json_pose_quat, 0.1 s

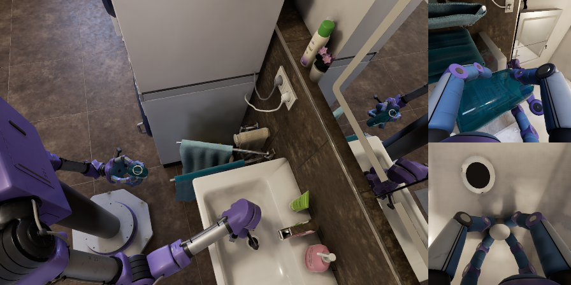R 567 -444 777, 0 0 -100, -66 76 0, 34, tips 0 -26 178, 26 0 177, 1 28 178, -28 0 178. L 320 14 694, 66 -63 41, 17 65 74, 62, tips 0 41 177, 39 4 177, -2 -41 178, -39 -8 177. Camera 333 -483 1958, 28 31 -91, 84 -54 7
{"right": {"position": [0.567, -0.444, 0.777], "rotation": [0.002, -0.350, 0.937, 0.001], "gripper": 0.034, "thumb": [0.000, -0.026, 0.178], "index": [0.026, 0.000, 0.177], "middle": [0.001, 0.028, 0.178], "ring": [-0.028, 0.000, 0.178]}, "left": {"position": [0.320, 0.014, 0.694], "rotation": [0.835, 0.409, 0.359, 0.077], "gripper": 0.062, "thumb": [0.000, 0.041, 0.177], "index": [0.039, 0.004, 0.177], "middle": [-0.002, -0.041, 0.178], "ring": [-0.039, -0.008, 0.177]}}

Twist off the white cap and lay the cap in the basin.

{"right": {"gripper": 0.019, "thumb": [0.000, -0.006, 0.167], "index": [-0.001, 0.002, 0.162], "middle": [-0.003, -0.012, 0.150], "ring": [0.004, 0.007, 0.159]}, "left": {"gripper": 0.047, "thumb": [-0.002, 0.013, 0.163], "index": [0.001, -0.020, 0.154], "middle": [0.021, -0.001, 0.153], "ring": [-0.003, 0.021, 0.155]}}
